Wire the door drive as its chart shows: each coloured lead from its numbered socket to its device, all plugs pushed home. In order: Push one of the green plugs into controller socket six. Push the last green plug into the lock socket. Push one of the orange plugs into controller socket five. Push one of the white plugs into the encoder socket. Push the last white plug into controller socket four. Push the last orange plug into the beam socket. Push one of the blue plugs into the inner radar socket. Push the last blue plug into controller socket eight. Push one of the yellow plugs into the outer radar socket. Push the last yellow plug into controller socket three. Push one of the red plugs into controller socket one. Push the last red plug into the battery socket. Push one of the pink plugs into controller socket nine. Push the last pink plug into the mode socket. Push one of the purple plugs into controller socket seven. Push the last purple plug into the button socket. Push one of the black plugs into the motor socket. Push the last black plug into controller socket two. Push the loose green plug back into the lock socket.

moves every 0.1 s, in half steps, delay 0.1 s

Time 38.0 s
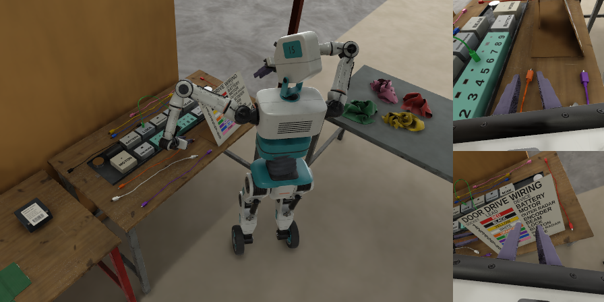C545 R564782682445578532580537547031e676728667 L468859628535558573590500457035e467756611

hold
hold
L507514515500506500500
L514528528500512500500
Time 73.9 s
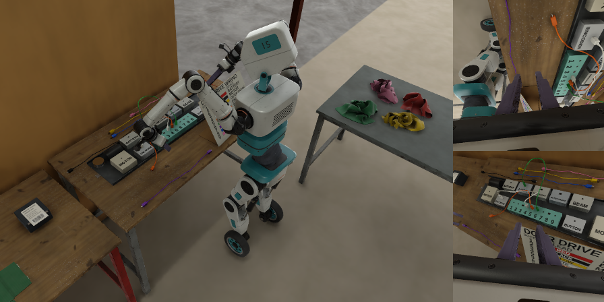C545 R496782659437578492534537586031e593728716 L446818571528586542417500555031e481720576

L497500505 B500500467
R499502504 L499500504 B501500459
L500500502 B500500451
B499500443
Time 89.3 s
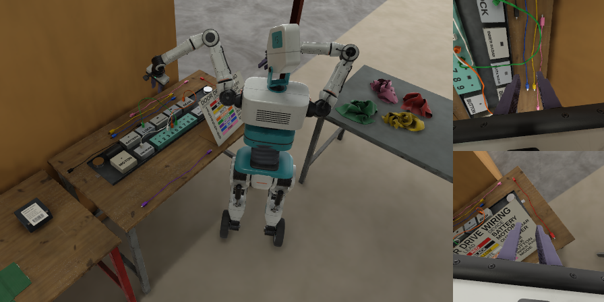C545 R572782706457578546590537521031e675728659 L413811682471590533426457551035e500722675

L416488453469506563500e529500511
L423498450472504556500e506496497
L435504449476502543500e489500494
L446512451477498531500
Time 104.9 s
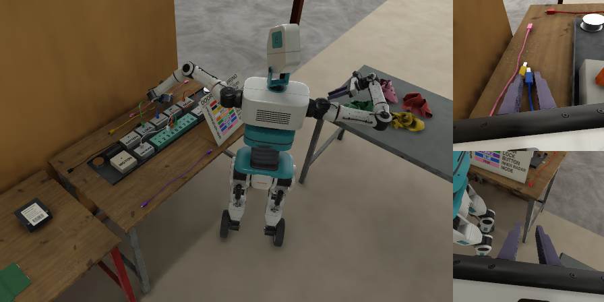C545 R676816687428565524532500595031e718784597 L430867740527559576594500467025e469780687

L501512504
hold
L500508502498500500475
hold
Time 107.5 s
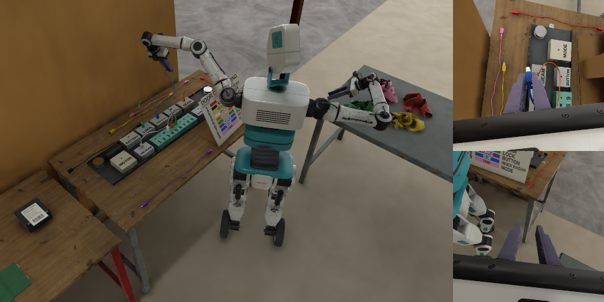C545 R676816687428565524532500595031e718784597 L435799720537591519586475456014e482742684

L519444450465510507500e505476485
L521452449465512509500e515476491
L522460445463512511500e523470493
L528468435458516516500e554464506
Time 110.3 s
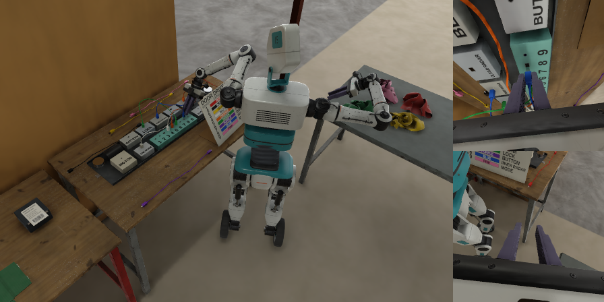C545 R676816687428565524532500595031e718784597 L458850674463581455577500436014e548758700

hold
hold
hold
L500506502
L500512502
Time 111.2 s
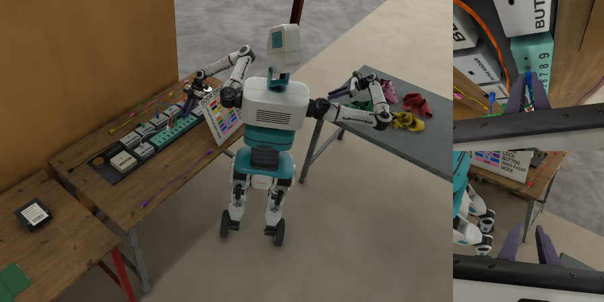C545 R677816687428565524532500595031e718784597 L458854675463581454577500437014e548760701

L500512500
hold
hold
L500516500
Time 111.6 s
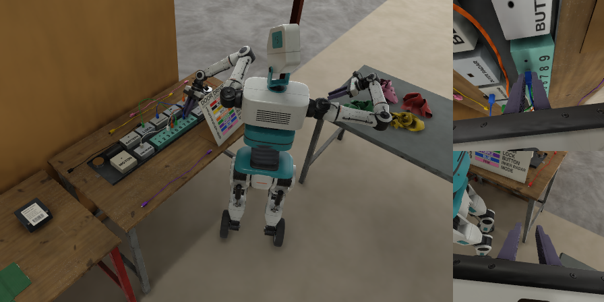C545 R677816687428565524532500595031e718784597 L458854675462581454577500436014e547761701

L500526500
L500528500
hold
L498514500
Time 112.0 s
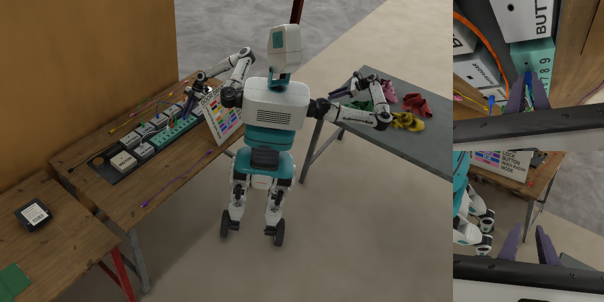C545 R677817687427564524532500595031e718784597 L458856675461580454577501436014e548763701

L498506500
L500504500
hold
hold
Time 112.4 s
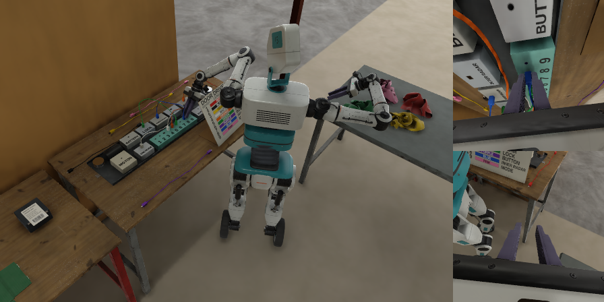C545 R677816687428565524532500595031e718784597 L458856675462580454577500437014e547762701

hold
L500504500502500498510
L500504500502500498508
hold
hold
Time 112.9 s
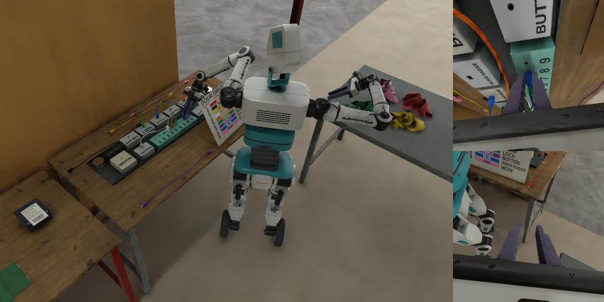C545 R677816687428565524532500595031e718784597 L458856675463581455577500436024e547761701

hold
hold
hold
hold
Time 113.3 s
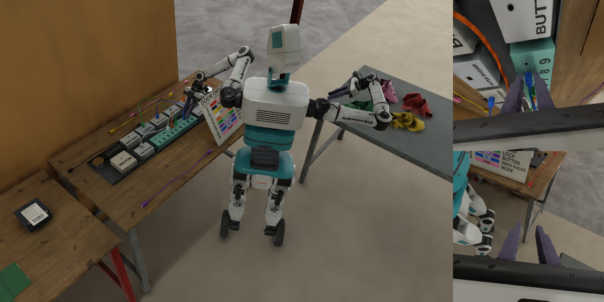C545 R676816687428565524532500595031e718784597 L458856675463581455577500437022e547761701

hold
hold
hold
L501472504
L505442507500500500517
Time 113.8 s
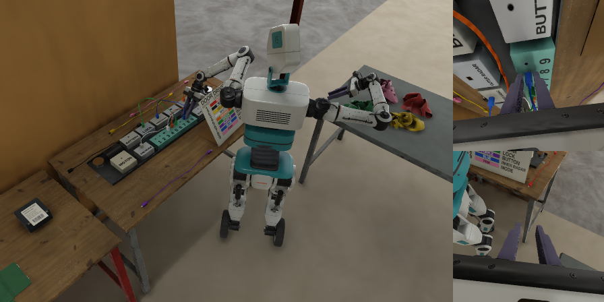C545 R676816687428565524532500595031e718784597 L458856675463581455577500437022e547760701

L515422513501500494500
L524414520503498485500
L526412528505496475500
L523412532508496466500
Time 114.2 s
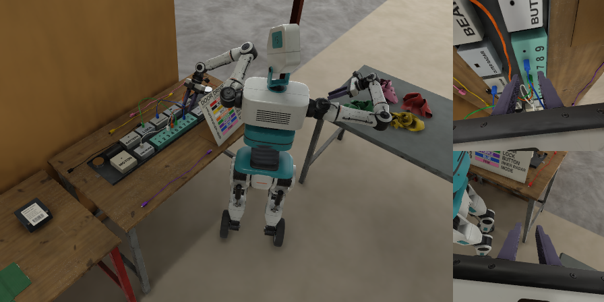C545 R677816687428565524532500595031e718784597 L462838678470585457577495437039e548746695

L512414532508492460500
L501418536512490457500
L490426543517486460500
L481434549521480463500
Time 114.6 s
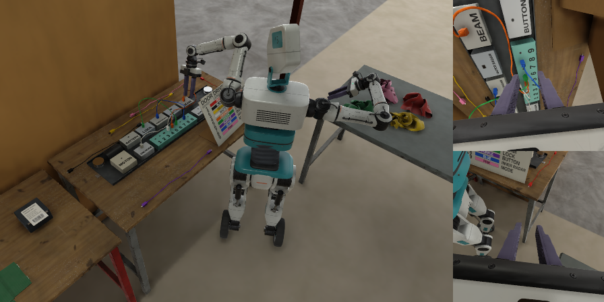C545 R676816687428565524532500595031e718784597 L464819686499593464577478440039e530732689

L469446563528476468500
L458460577534472475500
L449484593540470484500
L443506605543470492500
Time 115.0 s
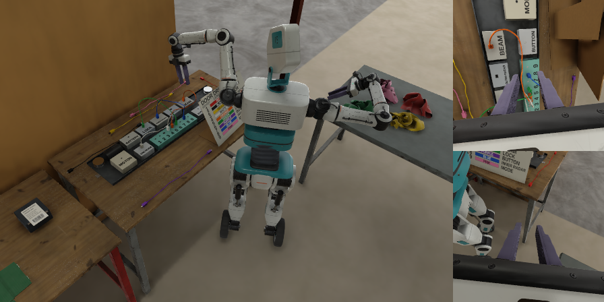C545 R676816687428565524532500595031e718784597 L457809701524596487582473449039e508728684

L440528611544474498500
L440546611545476501500
L444562602545478503500
L448574589544480504500
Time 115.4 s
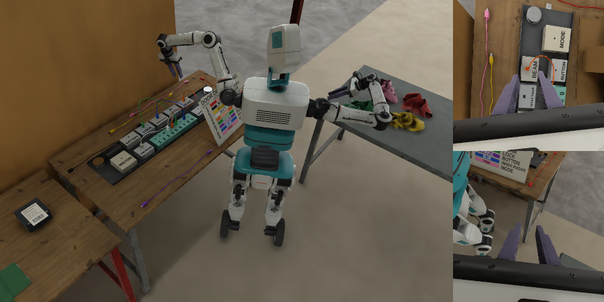C545 R676816687428565524532500595031e718784597 L444815724525594523590486459039e494732683

L453582572541480502500
L456586555539482503500
L461590532535484501500
L468592512530484498500
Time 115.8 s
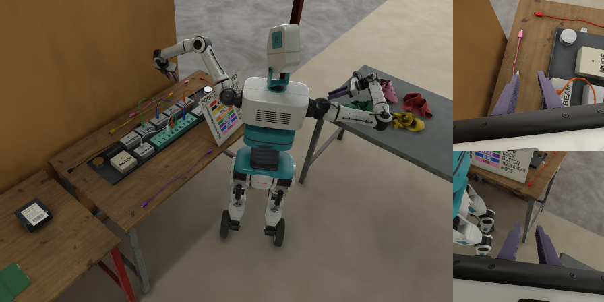C545 R676816687428565524532500595031e718784597 L434833738520583552595497468039e480740680

L470592492524484497500
L470586479520486498500e429548459
L473572477514490499500e439546461
L479554484510494498500
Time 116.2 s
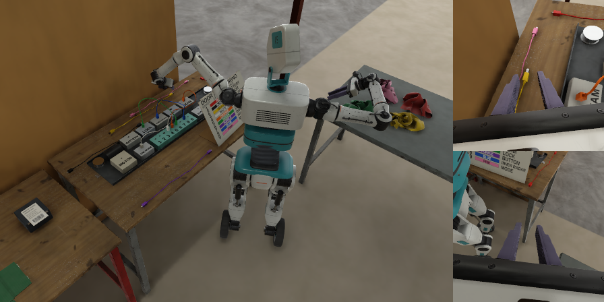C545 R676816687428565524532500595031e718784597 L428852736515573567597500478039e465750672

L490538502504496499500
L499530516
L503516514
hold
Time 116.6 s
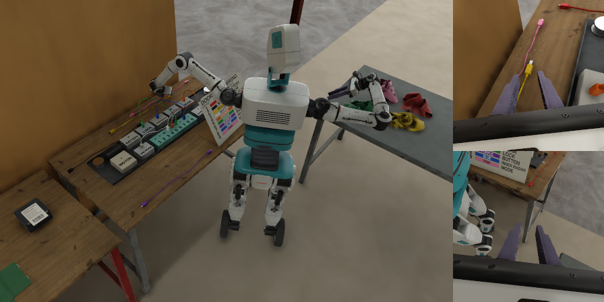C545 R677816687428565524532500595031e718784597 L426860737514571569598500480039e462755671

hold
hold
L504486499500494500500
L506476499500488500500
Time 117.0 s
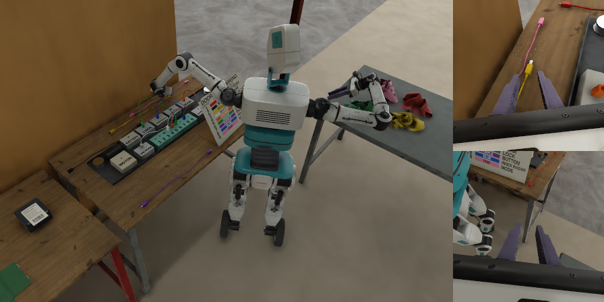C545 R676816687428565524532500595031e718784597 L426860737514571569598500481039e463754671

L506492511500490500500
L507518523
L501522516500498500500
L499508506
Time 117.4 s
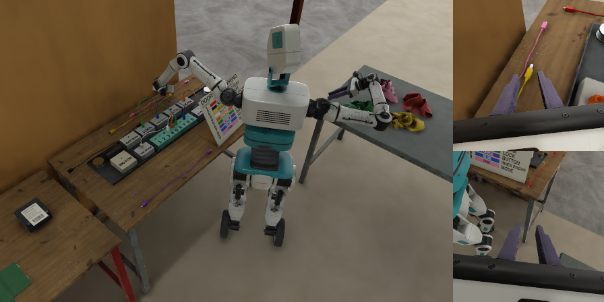C545 R676816687428565524532500595031e718784597 L428860740510571570599500486039e464753672

hold
hold
L512498518504502489500
L523496536510502478500
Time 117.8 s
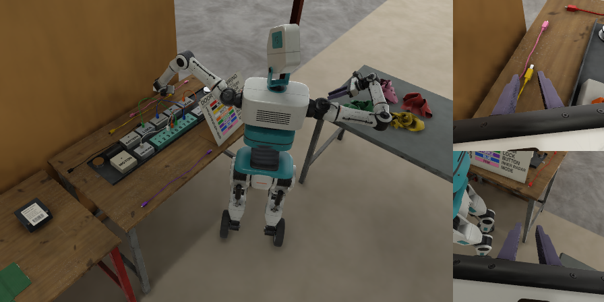C545 R677816687428565524532500595031e718784597 L428860741510570571599499486039e463755672

L526498550512496469500
L514498552514488467500e492548514
L482494524508478480500e500520510
L451488487502472498500e501484494
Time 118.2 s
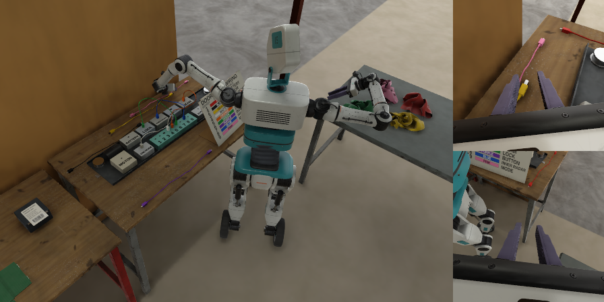C545 R676816687428565524532500595031e718784597 L432859751520560577597479491039e461762674

L438472451499474518500
L441460426496482531500
L462452420496496533500
L486454427498510531500
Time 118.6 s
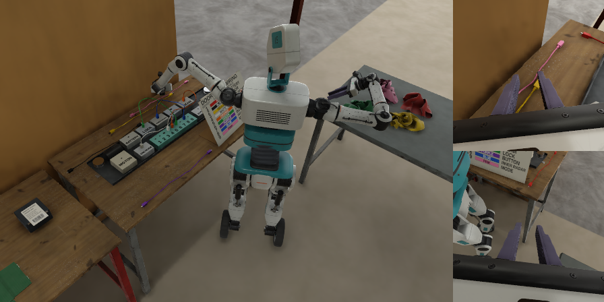C545 R676816687428565524532500595031e718784597 L419852739499562578600493507039e464749669

L514478459502520520500
L535508493503526507500
L543538520505524495500
L537552534506520489500
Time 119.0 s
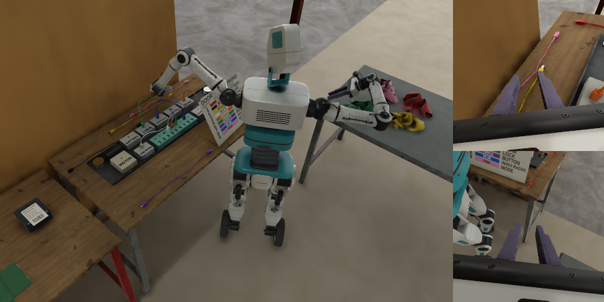C545 R677816687428565524532500595031e718784597 L424850733503561579600505492039e463749668

L521548535502512491500
L510536531
L505518517
L501506504
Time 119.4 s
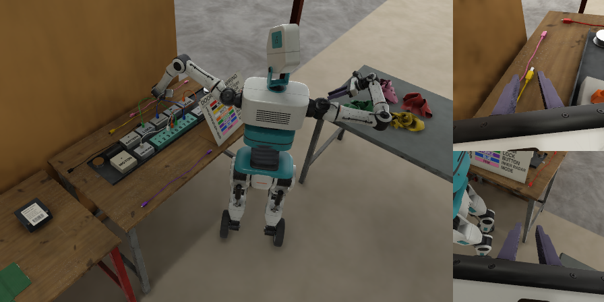C545 R676816687428565524532500595031e718784597 L428859740512559580599500485039e459758668

hold
hold
L499492494492500502500
L498484488484500503500
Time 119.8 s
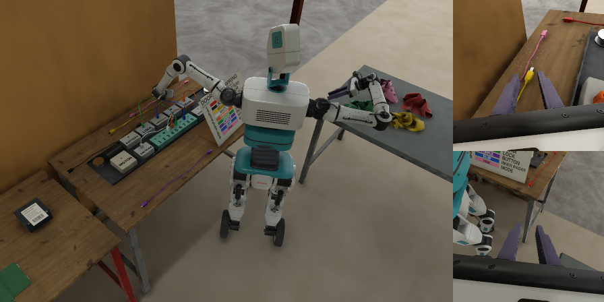C545 R676816687428565524532500595031e718784597 L428859739512561579599500485039e460757669

L498484490480500504500
L499494494480500502500
L499510506488500500500
L501520518496500501500
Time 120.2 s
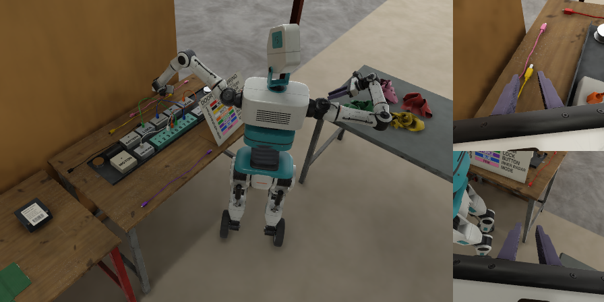C545 R677816687428565524532500595031e718784597 L427858739511570570599500485039e466753674

L501516514
L501506504
hold
hold
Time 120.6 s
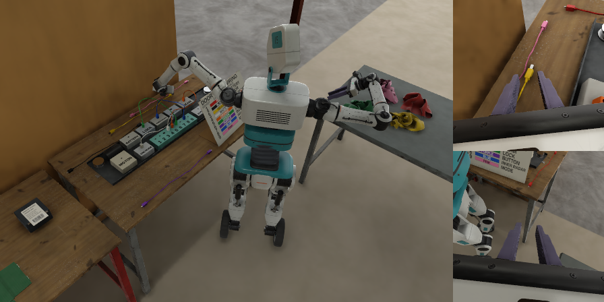C545 R677816687428565524532500595031e718784597 L428860740510570570599500485039e465754675

L499486486500498500500
L498476478
L501492496
L503518518
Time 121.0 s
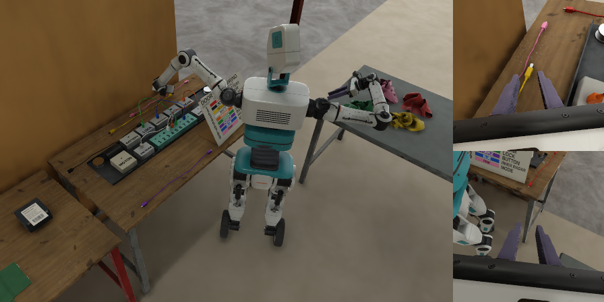C545 R677816687428565524532500595031e718784597 L428857738510570570599500486039e466752674

L501522518
hold
hold
hold
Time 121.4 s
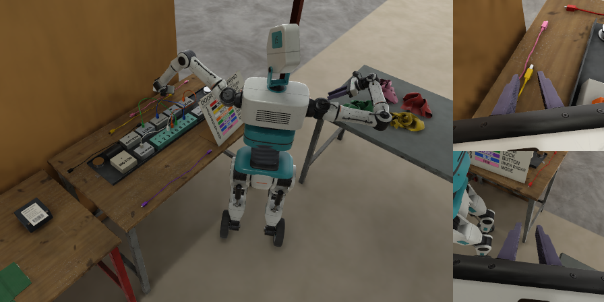C545 R677816687428565524532500595031e718784597 L428860740510570570599500486039e465754675

L502498508506502491500
L501496514514506479500
L499494515523510471500
L496492513528510468500
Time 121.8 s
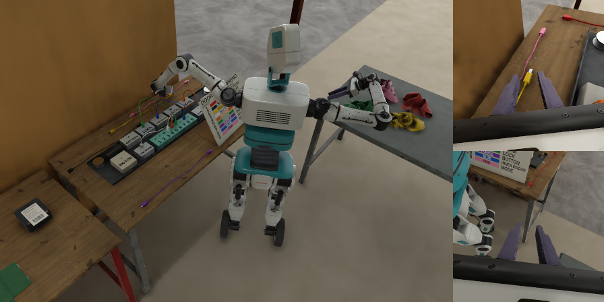C545 R677816687428565524532500595031e718784597 L428859743522561576598488481039e460762671

L493490505528506474500e481578498
L490490500525502483500e514576540
L494490491516508501500e526554548
L490490471505516526500e523508532
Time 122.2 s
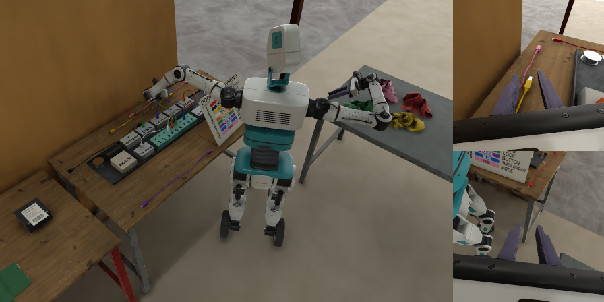C545 R677816687428565524532500595031e718784597 L426857742533545583594481473039e460777675

L487490464495518538500e521476524
L490496471486516533500
L498508492486510521496
L507522513491504508500
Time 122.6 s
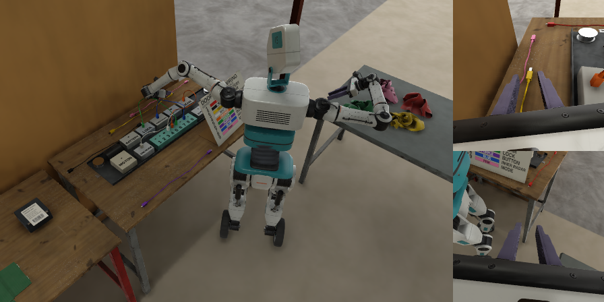C545 R677816687428565524532500595031e718784597 L425856737530557576593500463039e464773681

L507524517
L504512509
hold
hold
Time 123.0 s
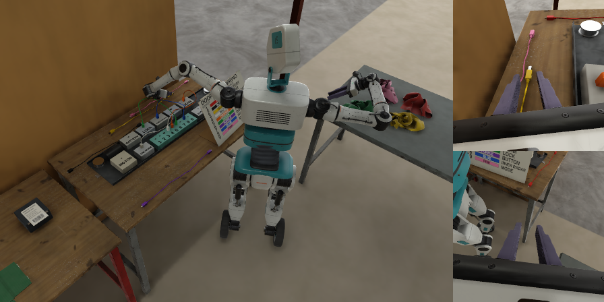C545 R677816687428565524532500595031e718784597 L426859739530559575593500463035e465775682

hold
hold
L506516519
L513530536e511530514
L513534534500498500500e516534519
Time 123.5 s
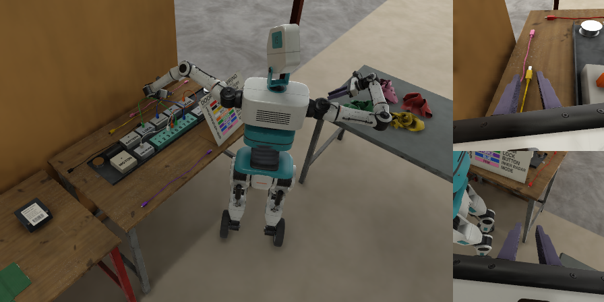C545 R677816687428565524532500595031e718784597 L427862742530559575593500463035e466778683

Re500498500 L509530525e518534519
L505524515e512532512
L503520507e509522506
L503512506
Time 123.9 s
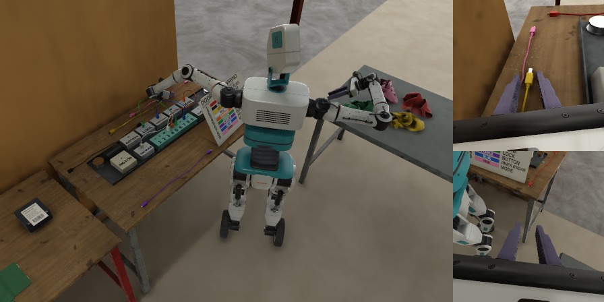C545 R677817687428565524532500595031e718784597 L428868747530559575593500464035e468784686

hold
hold
L502506502498500500465
hold
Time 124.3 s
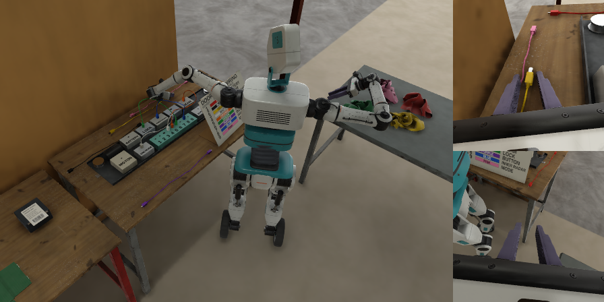C545 R677816687428565524532500595031e718784597 L428868747529558576593501464035e469784686

hold
hold
hold
hold
